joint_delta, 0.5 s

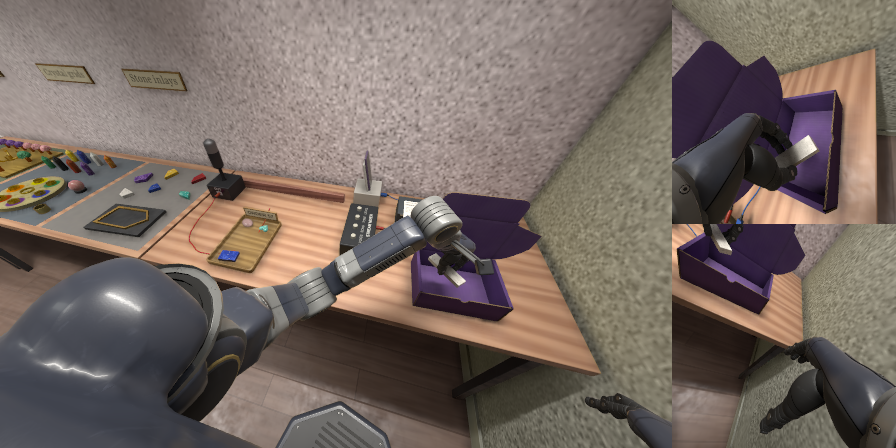R joints 94 13 -52 136 35 -109 -17, 324 -322 130, 0 0 -100, 100 0 0, 96, tips 15 -12 123, 21 106 124, 4 106 125, -13 107 122, -28 104 102. L joints -2 47 -36 86 23 -87 11, 541 -42 140, 1 0 -100, -84 54 -1, 23, tips 15 -26 125, 24 -64 125, 6 -63 126, -10 -42 56, -22 -42 51. Torso joints 562. Base. Head 30 44. Camera 104 40 627, 62 36 -70, 50 -87 0

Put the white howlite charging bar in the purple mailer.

R501500500501501499500500 L383625519192567671401485t501490498i499503499m500505498r500500500l500500500 B500500500
